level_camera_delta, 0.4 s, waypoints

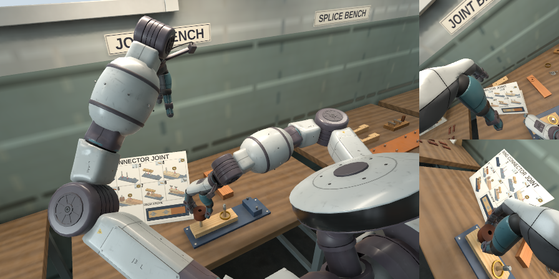R -84 717 747, 0 100 0, -83 0 56, 45, tips 22 24 153, 34 90 155, 9 89 154. L -175 295 803, 0 100 0, 45 0 -89, 119, tips 21 14 152, 30 -130 154, 6 -130 154. Base. Camera 1702, -3 48 88, 100 7 0

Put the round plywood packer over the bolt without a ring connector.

R500520500500500500485t501514497i499493499m500492498 L500500500500500500500 B500499500
